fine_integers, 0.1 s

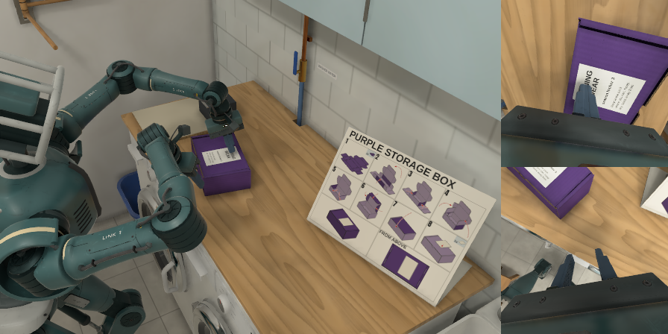R 408 32 169, 41 18 -89, 78 -57 25, 40. L 577 260 95, 20 -1 -98, -98 3 -20, 0. Base. Camera 273 -947 980, 23 76 -61, 96 -29 0
40805,3191,16883,26533,14335,7139,4011,57686,25955,9543,-20875,21481,-2184,0,0,0,0

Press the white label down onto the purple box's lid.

40782,3197,16852,26555,14340,7133,4011,58003,26020,8329,-20870,21438,-2213,0,3,-1,1
